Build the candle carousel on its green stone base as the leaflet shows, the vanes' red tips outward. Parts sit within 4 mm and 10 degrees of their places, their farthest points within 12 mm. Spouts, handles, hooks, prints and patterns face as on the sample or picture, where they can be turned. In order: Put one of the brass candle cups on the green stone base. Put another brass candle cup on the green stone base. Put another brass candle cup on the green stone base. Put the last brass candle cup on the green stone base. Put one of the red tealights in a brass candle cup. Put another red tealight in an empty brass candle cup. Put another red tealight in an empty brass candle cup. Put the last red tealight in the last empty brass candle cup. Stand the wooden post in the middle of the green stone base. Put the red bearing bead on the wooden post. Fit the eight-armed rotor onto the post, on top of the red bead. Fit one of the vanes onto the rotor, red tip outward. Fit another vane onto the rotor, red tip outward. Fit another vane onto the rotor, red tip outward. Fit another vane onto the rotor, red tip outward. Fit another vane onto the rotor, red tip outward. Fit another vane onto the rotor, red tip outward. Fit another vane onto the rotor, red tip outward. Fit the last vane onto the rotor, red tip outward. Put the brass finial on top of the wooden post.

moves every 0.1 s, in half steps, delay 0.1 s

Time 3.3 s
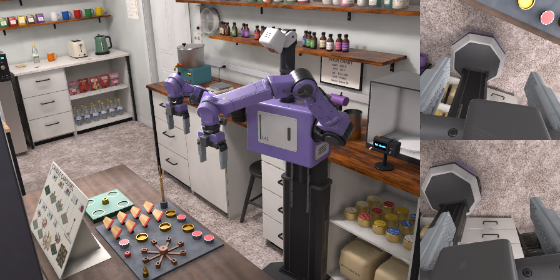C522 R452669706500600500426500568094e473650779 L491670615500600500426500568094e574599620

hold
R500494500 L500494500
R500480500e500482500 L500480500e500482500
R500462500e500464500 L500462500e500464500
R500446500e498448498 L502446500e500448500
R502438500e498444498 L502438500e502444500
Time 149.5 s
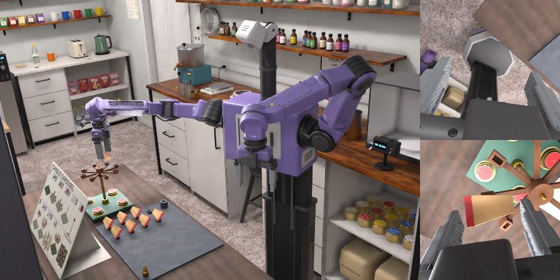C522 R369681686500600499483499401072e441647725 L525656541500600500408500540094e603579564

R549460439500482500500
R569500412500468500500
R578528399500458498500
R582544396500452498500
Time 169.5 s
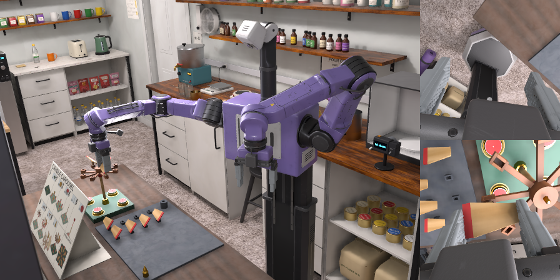C522 R376688655501600497440503580063e434640716 L526656541500600500408500540094e603579564

R502516500
hold
hold
hold
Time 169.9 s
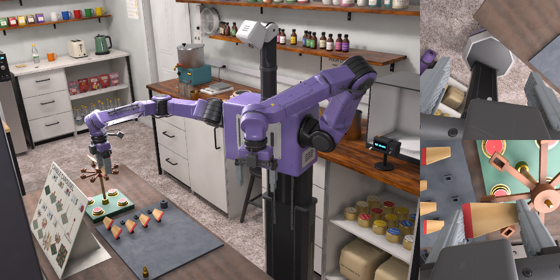C522 R377690654501600497440503580063e434641716 L526656541500600500408500540094e603579564

R498512502
R498518502
R498524502
R497526504
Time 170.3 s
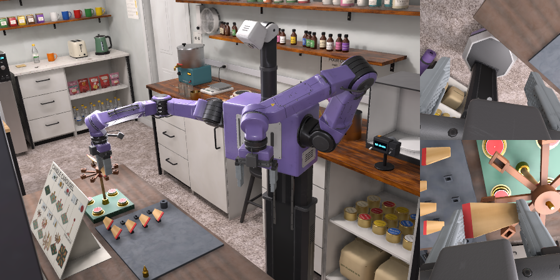C522 R377691654501600497440503580063e434641716 L526656541500600500408500540094e603579564

R497522504
hold
R497512505502502498500
R495504505504502499500
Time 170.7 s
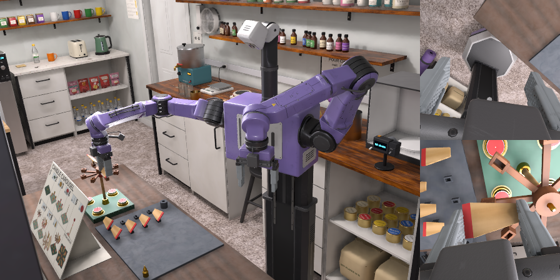C522 R377692654501600497440503580063e434641716 L526656541500600500408500540094e603579564

R495498503506502501500
R495492503505502503500
R498492502505502503500
hold
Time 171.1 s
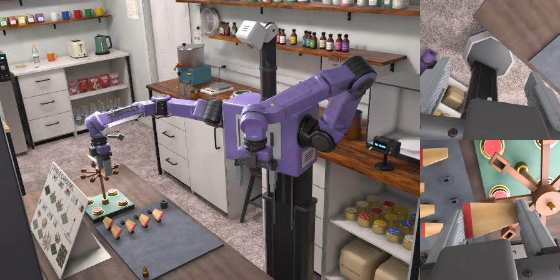C522 R376691654500600500441500581063e434640716 L525656541500600500408500540094e603579564

hold
hold
hold
hold
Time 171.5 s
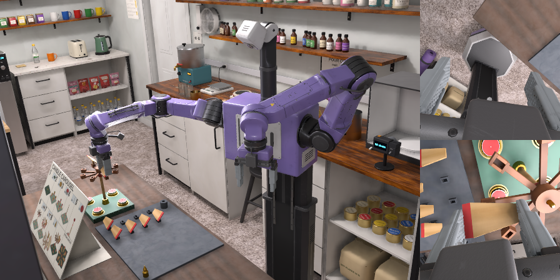C522 R376690654500600500442500581063e434640715 L526656541500600500408500540094e603579564

R500500500500500500510
R500500500500500500509
hold
hold
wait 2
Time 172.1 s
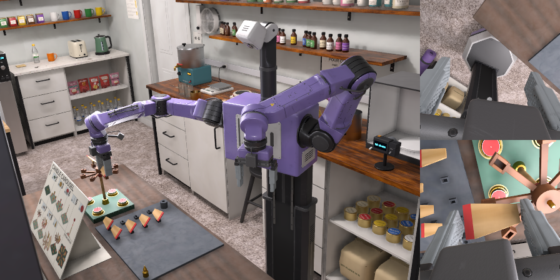C522 R376691654500600500442500581072e434640715 L526656541500600500408500540094e603579564

R502482500
R502464500
R500436500
R501424494
R504432472
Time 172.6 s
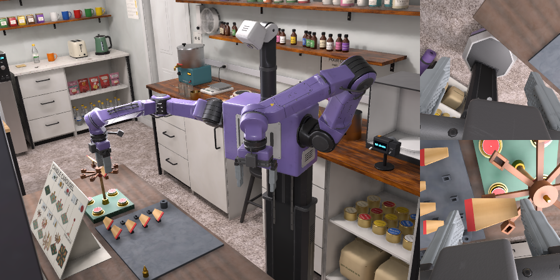C522 R376684654500600500442500581072e434639715 L526656541500600500408500540094e603579564

R507460446
R510504420
R511542406e474480446
R510568402
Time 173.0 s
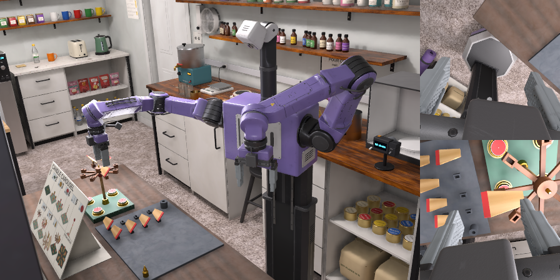C522 R378678645500600501442499581072e430634708 L526656541500600500408500540094e603579564

R509580404
R509588414
R509592426
R508596440
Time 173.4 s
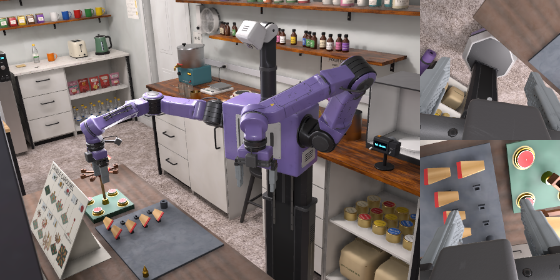C522 R379691630500600501442499581072e426633697 L526656541500600500408500540094e603579564

R507598455
R504600472
R503600486e491528474
R501594496
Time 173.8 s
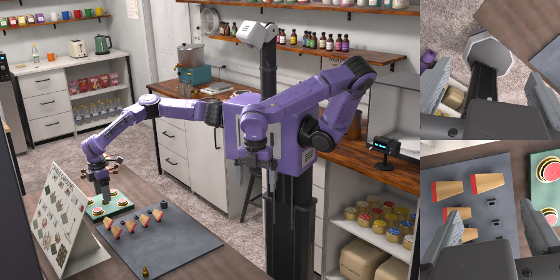C522 R380708622500600501442499581072e424635690 L526656541500600500408500540094e603579564

R500584500
R500564502
R500548500
hold
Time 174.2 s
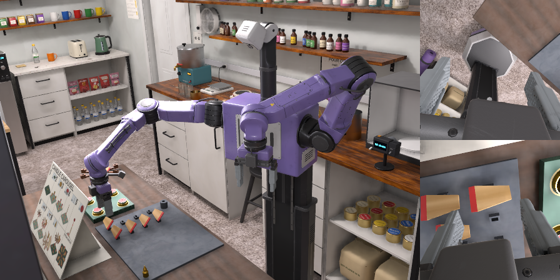C522 R380721622500600501442499581072e424638688 L525656541500600500408500540094e603579564

R500512500
hold
hold
hold
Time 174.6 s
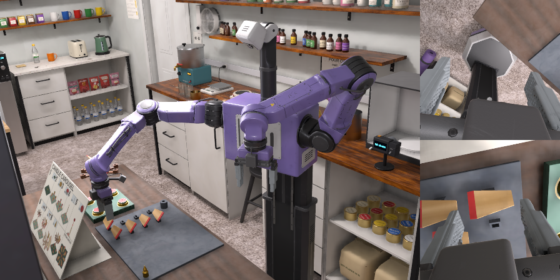C522 R380723622500600500442500581072e424639687 L526656541500600500408500540094e603579564

R500512500
R500526500498498500500
R500540502
R500544502
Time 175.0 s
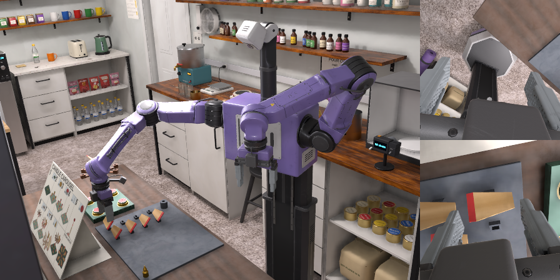C522 R380727622500600500441500581072e423640687 L526656541500600500408500540094e603579564

R500540500500500500500
R500532500
R502520500
hold
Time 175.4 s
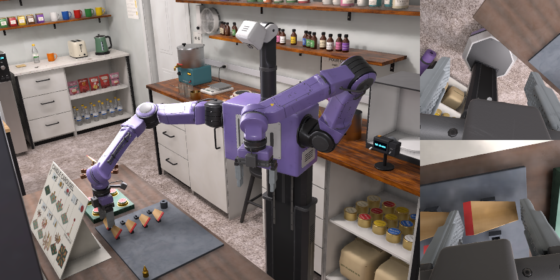C522 R380733622500600500441500581072e423641685 L526656541500600500408500540094e603579564

hold
hold
R500500500500500500480
hold
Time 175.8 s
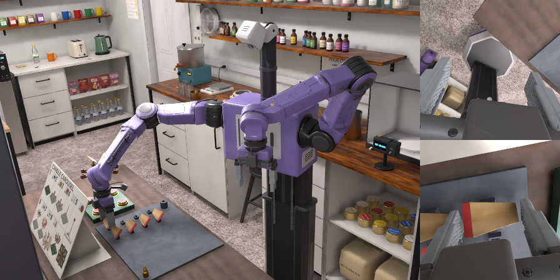C522 R380733623500600500441500581063e423642685 L526656541500600500408500540094e603579564

hold
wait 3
R500484500
R500468500
R500442500e501488523
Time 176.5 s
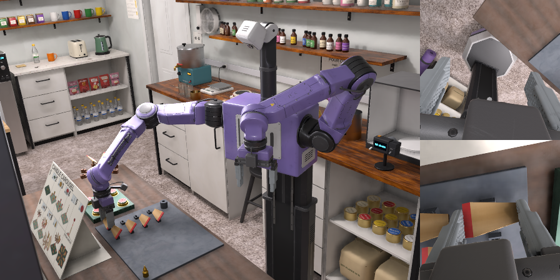C522 R380733622500600500441500581063e423641685 L526656541500600500408500540094e603579564

R500422500
R500396500
R500380500
R500368500
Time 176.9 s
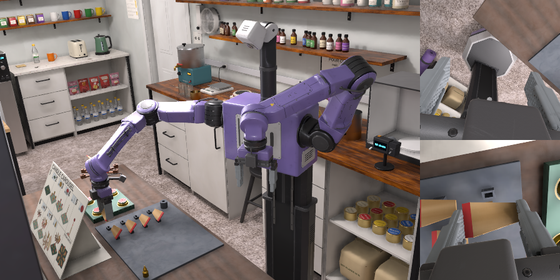C522 R380719622500600500441500581063e424637690 L526656541500600500408500540094e603579564

R502364502
R502368511500492498500
R503376525502482498500e510482531
R505392546502468498500
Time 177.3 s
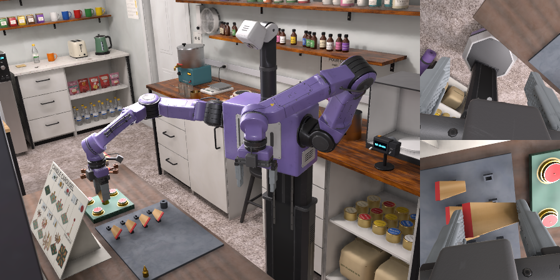C522 R380696623500600499439500580063e426632694 L526656541500600500408500540094e603579564

R506408562502460500500
R506424579502454500500
R507434587502452500500
R508444593502452498500
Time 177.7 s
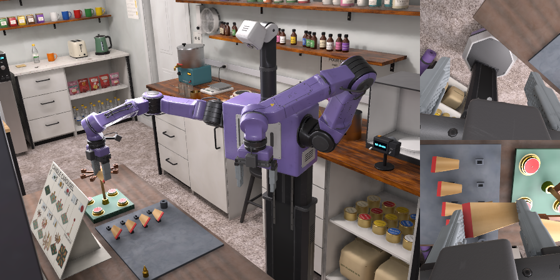C522 R381682632499600500426500567063e428632702 L526656541500600500408500540094e603579564

R509450596502452498500
R509456598502452498500
R510460600502452500500
R509466604502452500500
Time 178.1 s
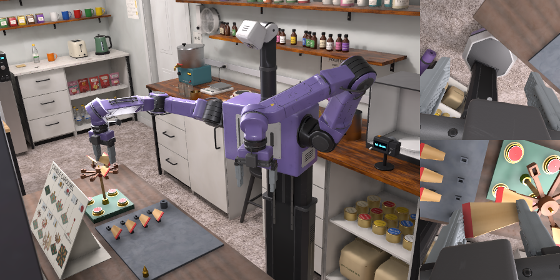C522 R382673649499600500409499541063e434638715 L526656541500600500408500540094e603579564

R508476600502456500500
R507514577502468498500
R505552548502480498500
R502576521
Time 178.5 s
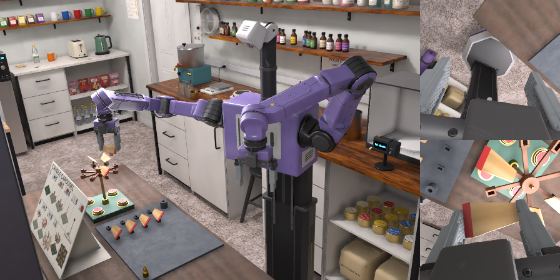C522 R384669663499600500402499520063e438643721 L526656541500600500408500540094e603579564

R501576506
R500562500
R502546500
R502526500
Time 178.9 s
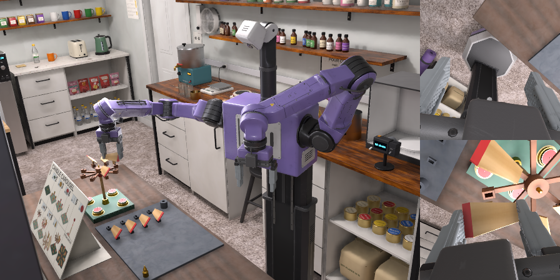C522 R384682666500600501401499517063e441647724 L525656541500600500408500540094e603579564

hold
R500504500
hold
hold
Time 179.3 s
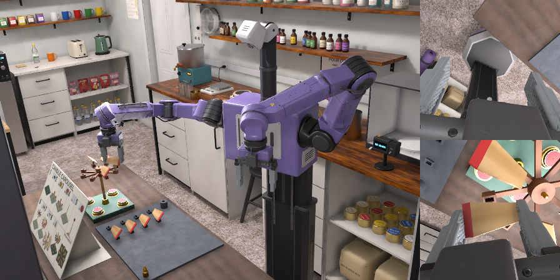C522 R384685666499600501401499517063e441648724 L526656541500600500408500540094e603579564

hold
R500506502498500500500
R498514502496500497500
R498520502
R498522502496500497500
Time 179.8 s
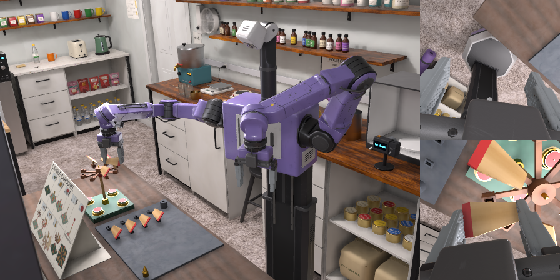C522 R384686666500600500401500517063e441649725 L526656541500600500408500540094e603579564

R500522500
R500520500
hold
R500512502
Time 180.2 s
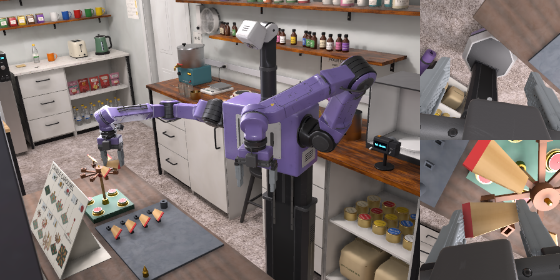C522 R384689666501600498401501517063e442649725 L526656541500600500408500540094e603579564

hold
hold
hold
hold
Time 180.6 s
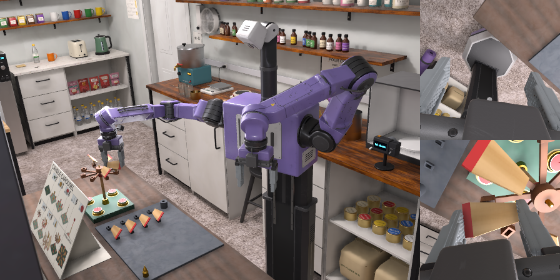C522 R384690666501600498401501517063e442649725 L526656541500600500408500540094e603579564

R498512502
R498518502
R498524502
R498526502
hold
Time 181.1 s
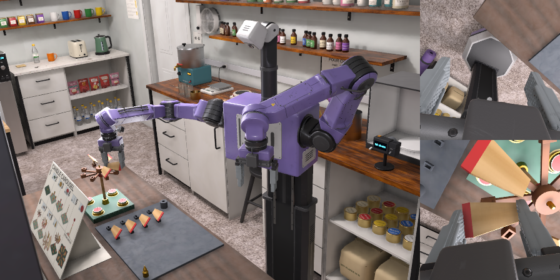C522 R384691666501600498401501517063e442650725 L526656541500600500408500540094e603579564

hold
R493512503502500500500
R493506503
R495498503
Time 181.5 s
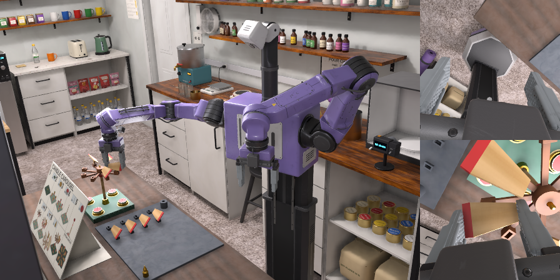C522 R384691666501600499401501516063e442650725 L526656541500600500408500540094e603579564

R495494503504500503500
R498492502
hold
hold
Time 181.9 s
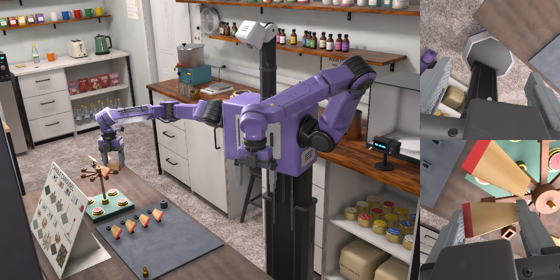C522 R384691666500600500401500516063e442650725 L525656541500600500408500540094e603579564

R502498500500500500500
hold
R500500500
R500500500500500500510
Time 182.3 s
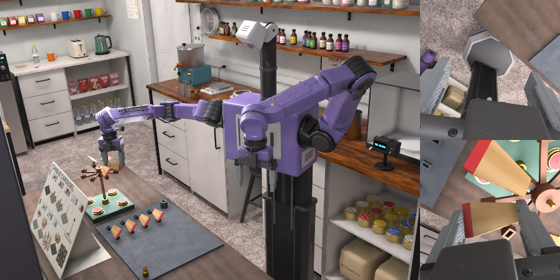C522 R384690666500600500401500516063e442650725 L526656541500600500408500540094e603579564

R500500500500500500509
hold
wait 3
R500480500
R500458500
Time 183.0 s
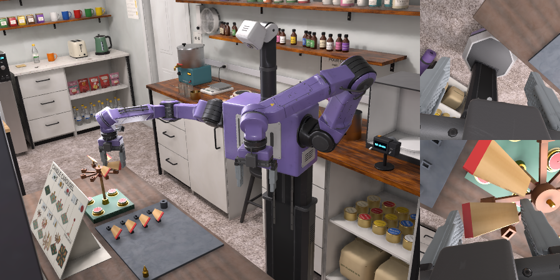C522 R384690666500600500401500516072e442649725 L526656541500600500408500540094e603579564

R500428498
R505412495500502500500
R531436478500508500500
R562476457500516500500
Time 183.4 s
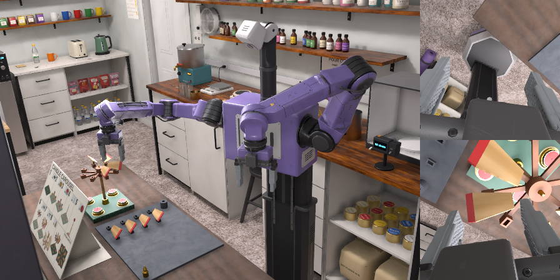C522 R384679666500600500401500517072e441647724 L526656541500600500408500540094e603579564

R586524438500528500500
R598554430500538498500
R601570427500544498500
R603576427500546498500
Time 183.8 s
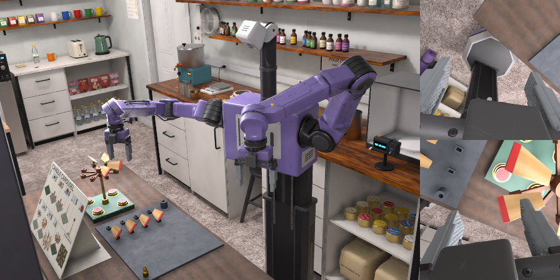C522 R398682656499600500406499533072e442647725 L526656541500600500408500540094e603579564

R600578429498546500500
R600580431498546500500
R593584435498546500500
R588586440498544498500
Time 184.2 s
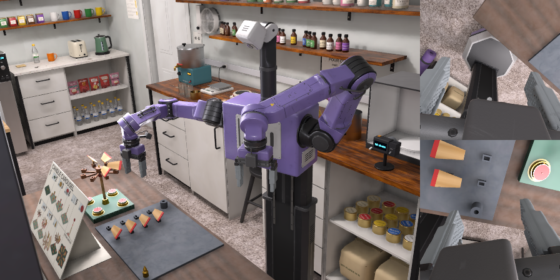C522 R414695644499600501418499557072e440646723 L526656541500600500408500540094e603579564

R576590446498542498500
R564594454498538498500
R548594465498534500500
R535592477498528500500
